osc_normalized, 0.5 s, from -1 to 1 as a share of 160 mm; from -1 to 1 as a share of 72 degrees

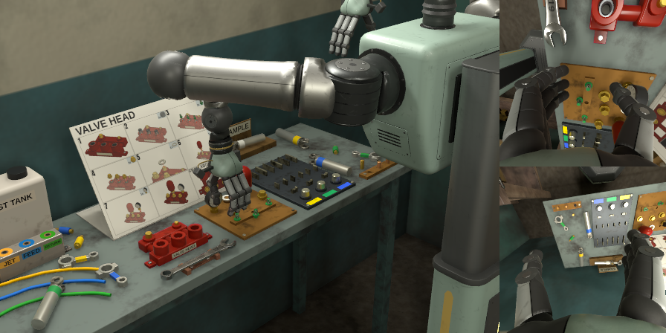R 477 -241 396, 0 0 -100, 0 100 0, 126, tips 0 -75 145, 23 74 147, 0 74 147, -23 74 147. L 464 239 72, -13 -1 -99, 99 4 -13, 64, tips 0 53 145, 23 -30 147, 0 -29 147, -23 -29 147. Base. Camera -693 1105 873, 70 -57 -43, -64 -77 -3

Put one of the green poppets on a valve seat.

[-0.003, -0.003, 0.001, 0.000, 0.000, 0.000, -1.00, 0.000, 0.000, 0.000, 0.000, 0.000, 0.000, 0.000, 0.000, 0.000, 0.000, 0.000, 0.000, 0.063, -0.176, -0.082, -0.003, -0.009, -0.007, 0.24, 0.000, -0.050, 0.001, 0.000, 0.038, 0.000, 0.000, 0.034, 0.000, 0.000, 0.040, 0.000, 0.000, 0.000, 0.000]
